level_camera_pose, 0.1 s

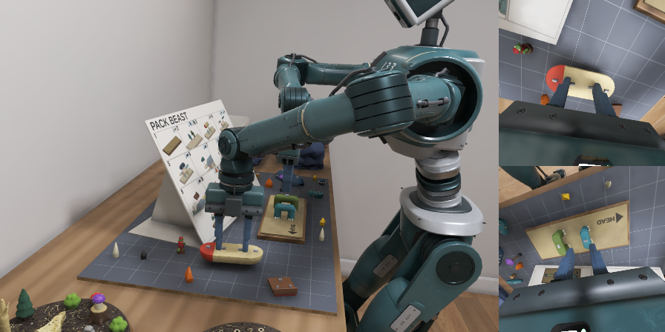R 117 345 1070, 2 99 12, -17 12 -98, 28. L -7 407 843, 0 100 0, 100 0 -4, 42. Base. Camera 461, 2 28 96, 100 -7 0
R529586517502599512483512402028 L498602461500600500600500496042 B500500500

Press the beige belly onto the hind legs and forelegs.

R529584525505599511463512408028 L503598470499600501598500518040
